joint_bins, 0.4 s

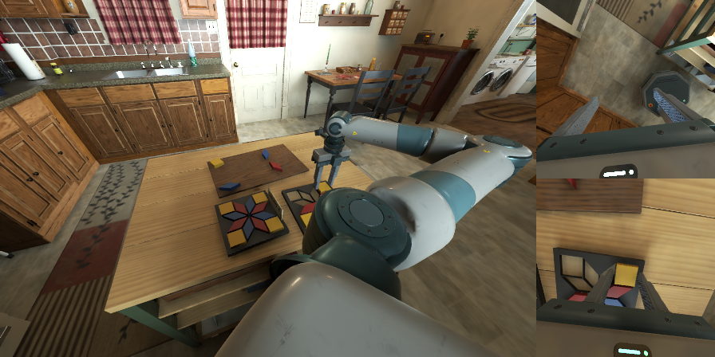R joints 93 125 -95 122 -93 89 38, 185 -658 41, -1 0 -100, -65 -76 1, 57. L joints 1 113 16 126 119 -90 39, 377 438 258, 0 0 -100, 0 -100 0, 128. Torso joints 609. Base. Head -59 41. Camera 95 -73 543, 39 -64 -66, -85 -52 0

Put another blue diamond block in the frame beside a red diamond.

130 109 139 115 134 139 131 97 127 127 127 129 127 129 129 255 131 128 128 128 128 128
